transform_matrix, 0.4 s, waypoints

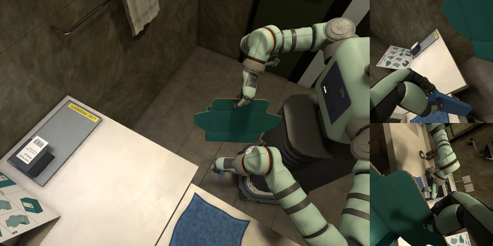R 439 87 1165, 34 1 -94, 0 100 1, 0, tips 12 34 104, 18 44 105, 3 44 105. L 470 273 1018, 0 -1 -100, -100 8 0, 10, tips 14 -27 104, 19 -49 105, 4 -50 105. Base. Camera 561 510 1757, 7 -49 -87, -100 -9 -2
right matrix: -0.939 0.001 0.344 0.439 0.003 1.000 0.007 0.087 -0.344 0.008 -0.939 1.165; gripper: 0.000; thumb: 0.012 0.034 0.104; index: 0.018 0.044 0.105; middle: 0.003 0.044 0.105
left matrix: -0.084 -0.996 0.001 0.470 -0.996 0.084 -0.006 0.273 0.006 -0.002 -1.000 1.018; gripper: 0.010; thumb: 0.014 -0.027 0.104; index: 0.019 -0.049 0.105; middle: 0.004 -0.050 0.105
base: 0.000 0.000 0.000

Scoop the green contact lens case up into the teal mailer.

right matrix: -0.939 0.000 0.344 0.437 0.003 1.000 0.006 0.088 -0.344 0.007 -0.939 1.166; thumb: 0.015 0.060 0.090; index: 0.016 0.026 0.095; middle: 0.004 0.037 0.101
left matrix: -0.084 -0.996 0.003 0.469 -0.996 0.084 -0.006 0.274 0.005 -0.003 -1.000 1.018; gripper: 0.000; thumb: 0.016 -0.044 0.098; index: 0.017 -0.036 0.100; middle: 0.004 -0.045 0.104
